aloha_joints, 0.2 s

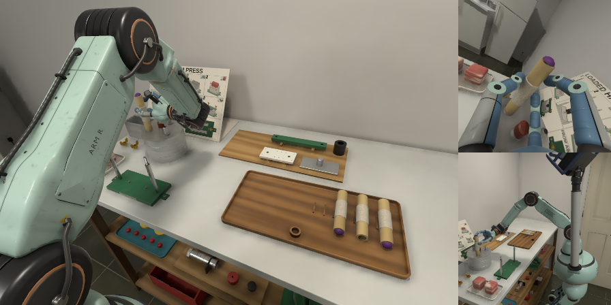R joints -11 43 93 101 74 -58, 546 353 208, 12 99 -8, 99 -12 5, 35, tips 0 -27 153, 20 14 146, -21 13 146. Torso joints 288. Base. Camera -19 -316 553, 70 42 -58, 45 -89 -9
[-0.192, 0.754, 1.631, 1.763, 1.299, -1.006, 0.25, 0.000, -0.027, 0.153, 0.020, 0.014, 0.146, -0.021, 0.013, 0.146, 0.288, 0.000, 0.000, 0.000]

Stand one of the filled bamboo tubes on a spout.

[-0.192, 0.753, 1.631, 1.762, 1.298, -1.006, 0.35, 0.000, -0.038, 0.150, 0.030, 0.018, 0.146, -0.031, 0.018, 0.146, 0.288, 0.000, 0.000, 0.000]
